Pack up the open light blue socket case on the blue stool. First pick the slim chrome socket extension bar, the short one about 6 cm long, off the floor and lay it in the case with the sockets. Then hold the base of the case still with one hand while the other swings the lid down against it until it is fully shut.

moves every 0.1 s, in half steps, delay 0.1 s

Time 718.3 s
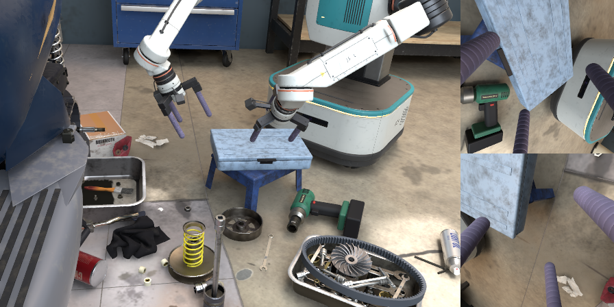C529 R481654581546588506468523408116e492553654 L541646561490577563489436576116e628551554

R498482500
R500492500
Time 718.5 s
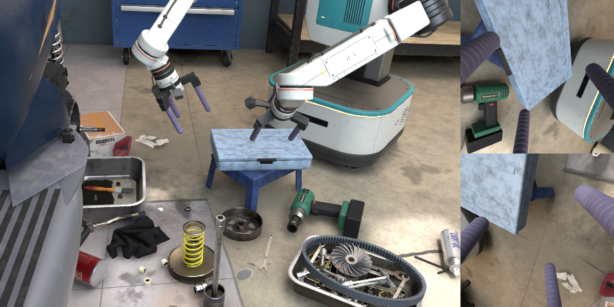C529 R481652580547588507468524408116e492552655 L541646561490577564489436576116e628552554

L502498500
hold
hold
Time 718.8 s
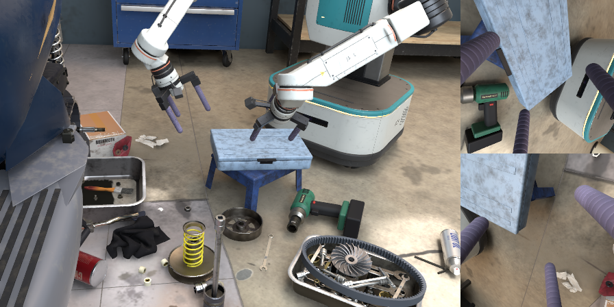C529 R481652580547588507468524408116e492552655 L541646561490577564489436576116e628552554

hold
hold
R502498502 L500496500
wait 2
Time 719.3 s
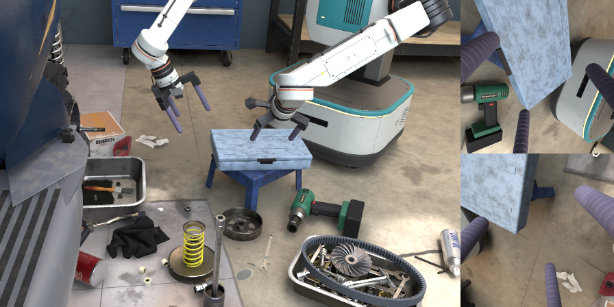C529 R481652581547588507469524408116e492552655 L541646560490577564489436576116e628551554

L502498502
hold
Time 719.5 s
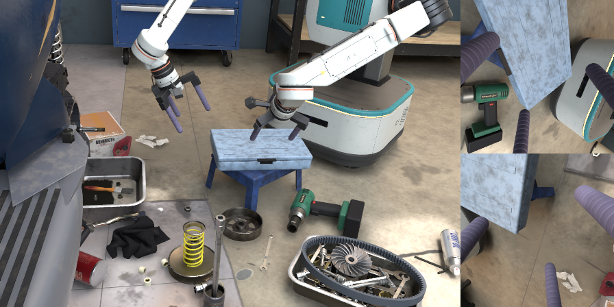C529 R481652581547588507469524408116e492552655 L541646561490576564489436576116e628551554

hold
hold
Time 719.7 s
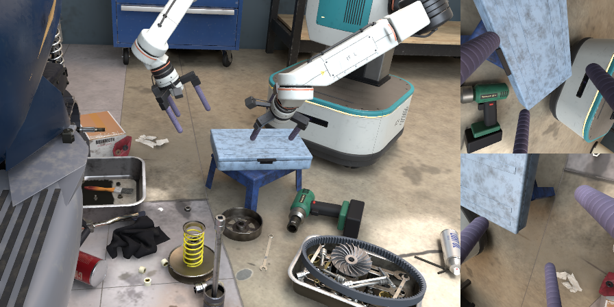C529 R481652581547588507468524408116e492552655 L541646561490577564489436576116e628551553

hold
hold
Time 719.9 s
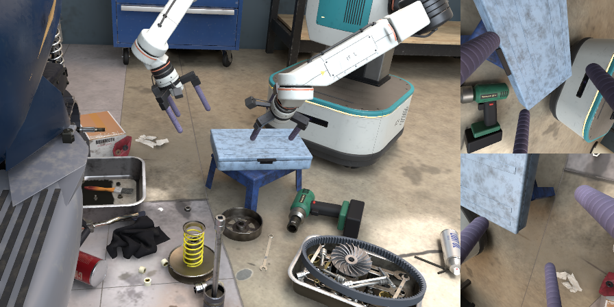C529 R481652581547588507468524408116e492552655 L541646561490577564489436576116e628551554

hold
hold
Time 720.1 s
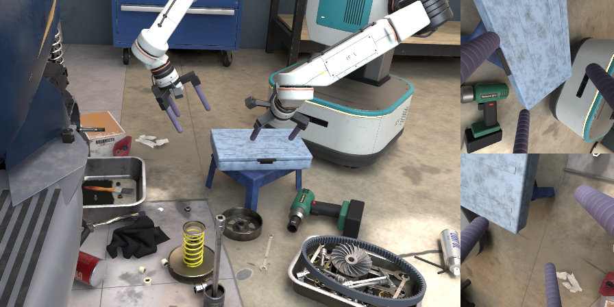C529 R481652581547588507469524408116e492552655 L541646561490577564489436576116e628551554

hold
hold
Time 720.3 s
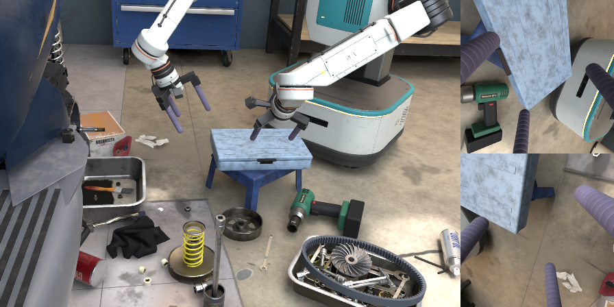C529 R481652581547588507469524408116e492552655 L541646561490577564489436576116e628551554

done
